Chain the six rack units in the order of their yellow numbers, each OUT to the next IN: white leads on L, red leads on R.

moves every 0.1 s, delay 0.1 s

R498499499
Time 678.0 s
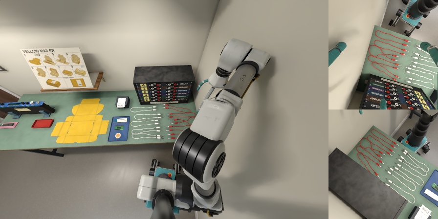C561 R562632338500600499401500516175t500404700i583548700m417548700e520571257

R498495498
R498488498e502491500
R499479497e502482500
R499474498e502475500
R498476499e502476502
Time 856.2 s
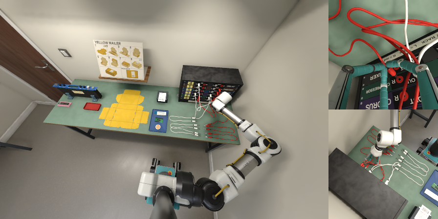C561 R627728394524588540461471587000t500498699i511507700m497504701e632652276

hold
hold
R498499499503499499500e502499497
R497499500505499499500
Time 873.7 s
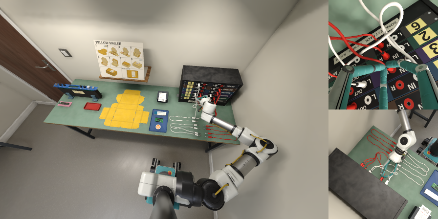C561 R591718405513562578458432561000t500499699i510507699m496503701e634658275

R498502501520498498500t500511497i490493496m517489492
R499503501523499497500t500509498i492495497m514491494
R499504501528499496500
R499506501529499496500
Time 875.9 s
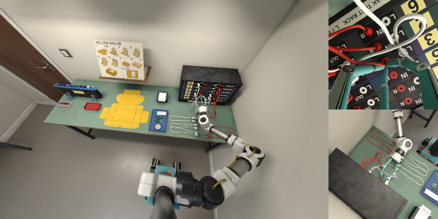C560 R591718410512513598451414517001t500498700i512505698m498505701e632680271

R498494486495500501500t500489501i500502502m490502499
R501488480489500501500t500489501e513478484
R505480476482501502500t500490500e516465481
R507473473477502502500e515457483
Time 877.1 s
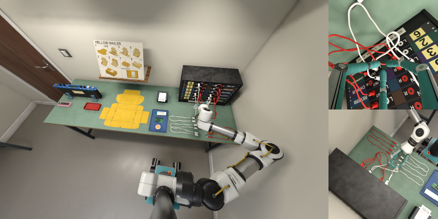C561 R585714380525571566469441575015t500486699i512507700m488507700e634655273

R448542486463522509500e447495569
R455540503463523509500e440499568
R466536517465522509500e438503561
R478536520472518507500
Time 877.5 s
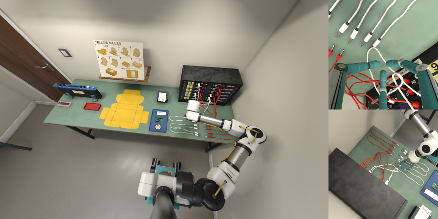C561 R570728371529592527492474596015t500486699i512507700m488507700e619653294

R489543514483512505500
R500547505
R511544499
R518533497
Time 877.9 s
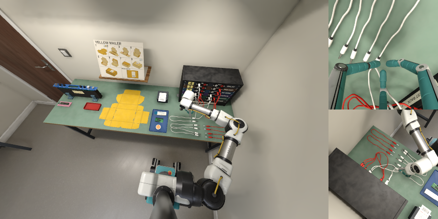C561 R565742374525597499509498600015t500486699i512507700m488507700e607658305

R522520496
R520509496
hold
hold
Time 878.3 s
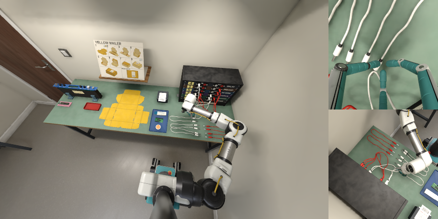C561 R571751373525597499510498600015t500486699i512507700m488507700e609662303

hold
hold
R499499499t500492500i495498500m505498500
hold
Ri496498500
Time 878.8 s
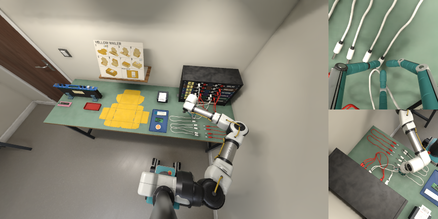C561 R573751373525597499509498600015t500484699i511507700m489506700e610663302

hold
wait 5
R496503500e498500502
R494508500e496502503
R492514500
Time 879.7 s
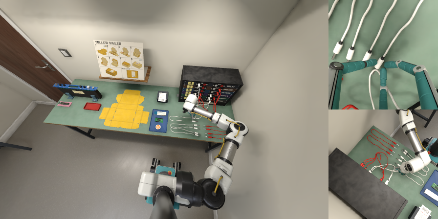C561 R572752373525597499509498600014t500478699i507505700m493505700e610662302

R492516501
R494516500
R496513499
R498508499
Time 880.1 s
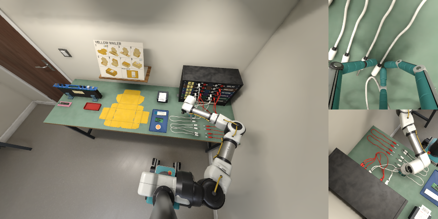C561 R571757374525597499510498600014t500478699i507505700m493505700e608664303

hold
Ri502500501
Ri503500501
Ri504500501
Ri506501502
Rt500505500i497498501m505497500
R499501498
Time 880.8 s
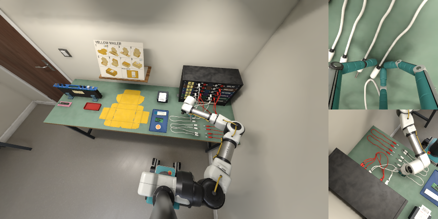C561 R570758374525597500509498600013t500478699i506504699m493505700e608665304

Rt500505500
R500502497t500505500i497498500m503498499
Rt500505500i497497500m504498499
Rt500505500i495497500m507497499
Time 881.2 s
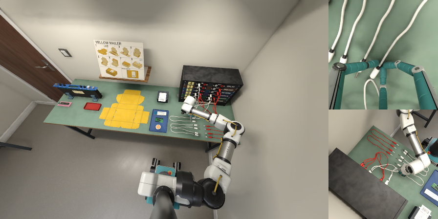C561 R570758374524597500509498600006t500484699i505504700m495503701e608665304

Rt500505500
Rt500500499i495497500
Rt500506498i493495497m510494495
Rt500516494i481488491m522487489
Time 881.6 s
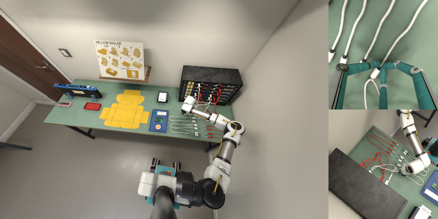C561 R570758374524597500509498600003t500487700i504503700m496503702e608665304

R499502497499499500500t500525490i471483483m533482481
R492500496500496500500t500527489i468481481m535480479
R482498495500492499500
R468494496499485498500t500525490i469482482
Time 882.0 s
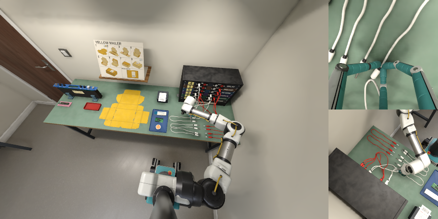C561 R570758374525597500508498600000t500489699i503501699m496502701e608666304

R457488501498477497500
R453479513497468495500t500518493i477487488m527484485e469487522
R455472525495460494500t500512496i485491493m519489491e464482524
R468466537494455493500e465477522
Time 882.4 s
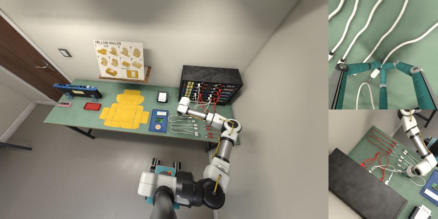C561 R561756373526596503492499600000t500489699i503501699m496502701e602664307

R485463544492451492500
R507464545491450491500
R524468542491449490500t500513496i483490493m521488490
R537476533491451489500t500516495i480489491m524486488
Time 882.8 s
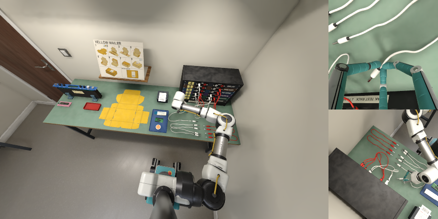C561 R553744387531595511440510580001t500488699i503501699m496503701e593657313

R542485524490453489500t500518493i477487488m527484485e513486492
R542493514491458489500t500521492i474485486m530483483
R538498507492464490500t500519493i477487488m527484485
R530501502494472492500t500512496i485491493m519489491
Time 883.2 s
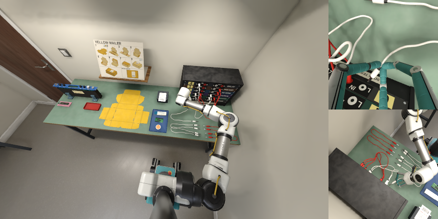C561 R566739397534592518411525538000t500488699i503501699m496502701e596652312

R522501500495479494500
R513501500497487496500
R506500499
hold
